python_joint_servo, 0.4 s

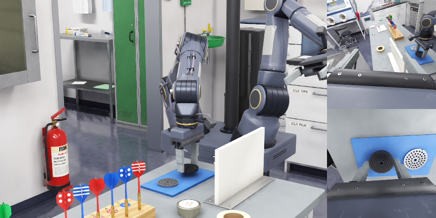R joints -54 71 -35 53 18 74 121, 506 157 41, 0 0 -100, 100 -1 0, 61. L joints 57 -25 -13 119 68 69 53, 312 432 303, 96 -12 -26, -20 -94 -29, 110. Torso joints 457. Camera 1754 1013 587, -77 -58 -24, -60 80 -2
right.servo_j([-0.942, 1.235, -0.603, 0.932, 0.307, 1.291, 2.109])
right.gripper.move(0.061)
left.servo_j([0.992, -0.435, -0.228, 2.080, 1.194, 1.206, 0.923])
left.gripper.move(0.110)
torso.move(0.457)

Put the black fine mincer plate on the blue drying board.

right.servo_j([-0.942, 1.237, -0.601, 0.941, 0.308, 1.280, 2.107])
right.gripper.move(0.052)
